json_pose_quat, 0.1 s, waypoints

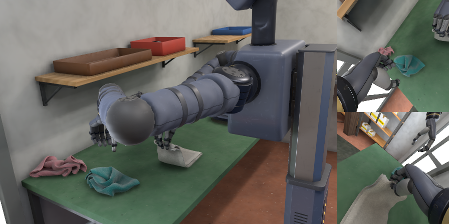R 409 27 112, 0 20 -98, -2 98 20, 0, tips 12 47 121, 22 60 126, 2 61 127, -13 52 122, -28 53 110. L 459 290 213, 0 0 -100, -89 45 0, 41, tips 15 -19 124, 21 -75 125, 4 -75 125, -13 -75 122, -28 -78 109. Base. Camera -252 993 647, 53 -79 -32, -84 -54 -5
{"right": {"position": [0.409, 0.027, 0.112], "rotation": [0.001, -0.008, 0.995, 0.101], "gripper": 0.000, "thumb": [0.012, 0.047, 0.121], "index": [0.022, 0.060, 0.126], "middle": [0.002, 0.061, 0.127], "ring": [-0.013, 0.052, 0.122], "little": [-0.028, 0.053, 0.110]}, "left": {"position": [0.459, 0.290, 0.213], "rotation": [0.001, 0.525, -0.851, 0.002], "gripper": 0.041, "thumb": [0.015, -0.019, 0.124], "index": [0.021, -0.075, 0.125], "middle": [0.004, -0.075, 0.125], "ring": [-0.013, -0.075, 0.122], "little": [-0.028, -0.078, 0.109]}, "base": [0.000, 0.000, 0.000]}

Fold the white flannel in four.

{"right": {"position": [0.409, -0.022, 0.123], "rotation": [0.000, -0.011, 0.982, 0.190], "thumb": [0.021, 0.079, 0.100], "index": [0.019, 0.033, 0.114], "middle": [0.005, 0.043, 0.119], "ring": [-0.012, 0.051, 0.121], "little": [-0.028, 0.053, 0.109]}, "left": {"index": [0.021, -0.074, 0.125], "little": [-0.028, -0.077, 0.109]}}
